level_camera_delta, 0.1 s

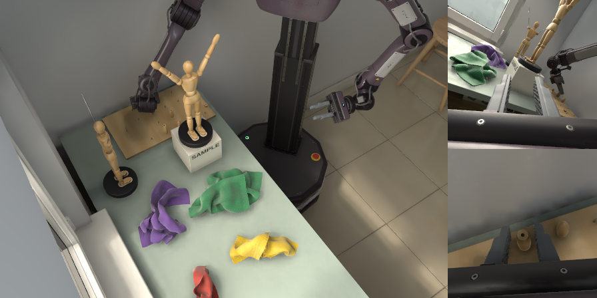R -354 1409 1267, -22 64 74, 96 0 29, 31. L 319 1296 1082, -93 -12 -34, -26 -43 87, 30. Base. Camera 2207, -1 82 58, 100 2 0

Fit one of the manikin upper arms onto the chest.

R500517500500500500500 L500500500500500500500 B500500500
